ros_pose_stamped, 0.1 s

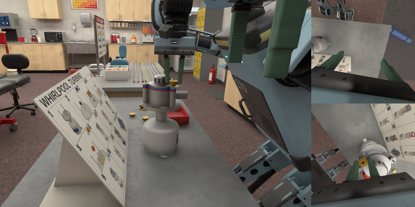R 375 95 252, 0 0 -100, 99 -13 0, 27. L 295 417 348, 0 0 -100, 0 100 0, 110. Base. Camera 408 682 375, 3 -95 -32, -100 -4 1
right_pose: {position: {x: 0.3752, y: 0.0954, z: 0.2523}, orientation: {x: 0.751, y: 0.660, z: -0.002, w: 0.001}}
right_gripper: {position: 0.0267}
left_pose: {position: {x: 0.2951, y: 0.4174, z: 0.3481}, orientation: {x: 0.000, y: 1.000, z: 0.000, w: 0.000}}
left_gripper: {position: 0.1100}
base: {forward: 0.0000, left: 0.0000, turn_left: 0.000}

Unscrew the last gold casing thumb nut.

right_pose: {position: {x: 0.3750, y: 0.0964, z: 0.2562}, orientation: {x: 0.746, y: 0.666, z: -0.001, w: -0.004}}
right_gripper: {position: 0.0160}
left_pose: {position: {x: 0.2947, y: 0.4175, z: 0.3479}, orientation: {x: 0.000, y: 1.000, z: 0.000, w: 0.000}}
base: {forward: 0.0000, left: 0.0001, turn_left: 0.000}
